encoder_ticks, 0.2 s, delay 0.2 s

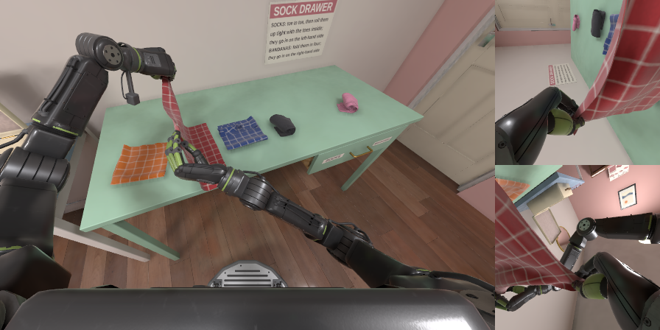R joints 28 12 -59 118 14 -7 -88, 388 163 448, 77 44 47, -50 87 0, 0, tips 16 49 123, 22 56 127, 4 51 126, -13 47 122, -27 49 110. L joints 72 42 -45 76 66 -57 -63, 703 289 451, 74 29 -61, -37 93 0, 0, tips 15 -43 125, 23 -54 127, 4 -49 124, -13 -47 122, -27 -49 110. Torso joints 397. Base. Head 0 52. Camera 98 2 721, 61 0 -79, 0 -100 0
2363,2184,1374,3396,2203,1967,1045,0,16,49,123,22,56,127,4,51,126,-13,47,122,-27,49,110,2871,2525,1534,2917,2796,1405,1327,0,15,-43,125,23,-54,127,4,-49,124,-13,-47,122,-27,-49,110,397,0,0,2048,2048,2639

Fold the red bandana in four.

2418,2248,1427,3465,2305,1921,1045,0,19,78,106,19,30,116,5,41,120,-13,48,122,-27,49,110,2939,2455,1517,2882,2751,1374,1365,0,19,-77,106,19,-32,116,5,-41,121,-13,-48,122,-27,-49,110,396,0,0,2048,2048,2639
